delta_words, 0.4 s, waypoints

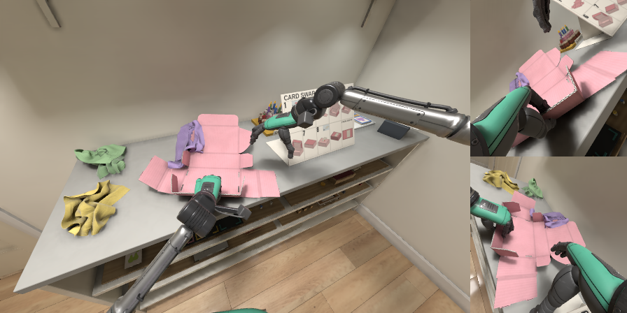R 121 321 408, 0 100 1, -83 0 56, 96, tips 15 -20 118, 21 114 119, 4 115 121, -12 115 117, -28 112 97. L -59 463 328, -1 94 34, -3 34 -94, 0, tips 15 -36 124, 24 -48 125, 5 -48 123, -11 -43 56, -22 -42 51. Base. Head -6 33. Camera 489, 1 66 75, 100 -1 0

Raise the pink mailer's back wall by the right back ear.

R right 0t500501500i500500500m499500500r500500500l500500500 L right 12 near 8 ccw 6t505460477i493520489m499512493r500500500l500500500 E501500
